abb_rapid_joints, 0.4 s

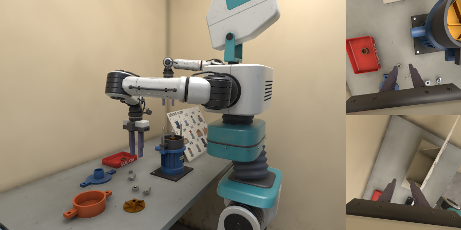R joints 115 37 -109 64 -70 95 -80, 566 -300 303, 0 0 -100, -97 -26 0, 50. L joints 94 23 -107 87 -85 75 -29, 491 99 101, -1 0 -100, -100 2 1, 39. Torso joints 396. Base. Camera -190 880 457, 51 -84 -16, -85 -52 1
T_ROB_R: MoveAbsJ [115.5,36.5,-109.5,64.4,-70.3,95.4,-79.8], vmax, fine, tool0;
T_ROB_R: g_MoveTo 50.3;
T_ROB_L: MoveAbsJ [94.2,23.5,-107.0,87.4,-85.1,75.2,-28.6], vmax, fine, tool0;
T_ROB_L: g_MoveTo 39.5;
Set_torso [395.6];
Set_base [0.0,0.0,0.0];

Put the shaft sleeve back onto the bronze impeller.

T_ROB_L: MoveAbsJ [87.7,22.4,-109.0,79.0,-88.4,70.2,-34.6], vmax, fine, tool0;
Set_base [-0.1,0.0,0.0];
